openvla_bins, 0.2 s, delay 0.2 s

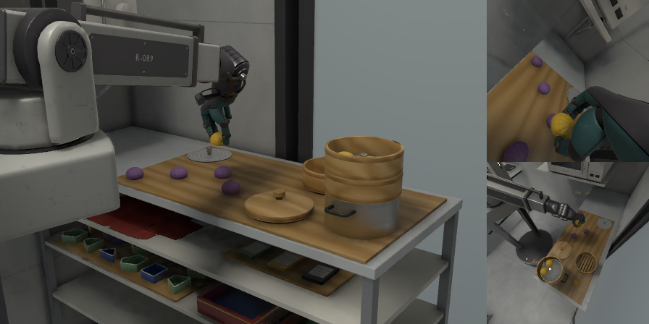R -60 -62 1441, 21 88 42, -53 -26 81, 36, tips 15 19 122, 24 69 123, 6 71 123, -8 31 76, -18 31 69. Base. Camera 523, -2 -95 -31

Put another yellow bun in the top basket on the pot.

157 123 104 129 136 129 88 128 128 128 128 128 128 128 128 128 128 128 128 128 128 128 128 128 128
